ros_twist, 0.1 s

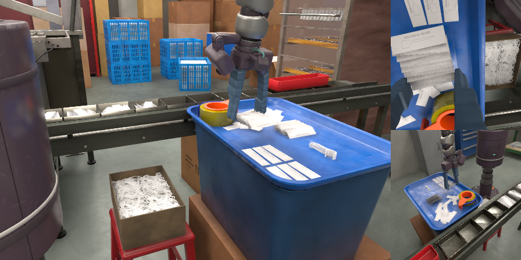R 560 -297 784, 8 15 -99, -73 68 5, 80. Camera -233 -494 1056, 86 34 -37, 37 -93 1

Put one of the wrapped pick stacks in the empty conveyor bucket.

twist: {linear: {x: 0.072, y: 0.116, z: 0.176}, angular: {x: 0.21, y: -0.18, z: 0.00}}
gripper: {position: 0.079}
